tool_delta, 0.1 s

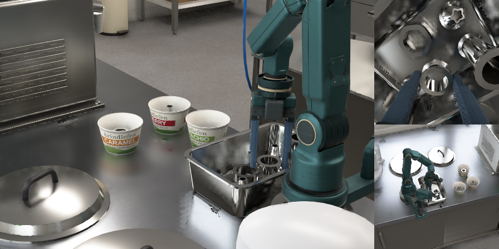R 170 572 1081, -1 99 -11, 100 0 -8, 49. Camera 640, 1 42 91, 100 -2 0

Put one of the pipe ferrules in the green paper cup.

R516487450500506493490
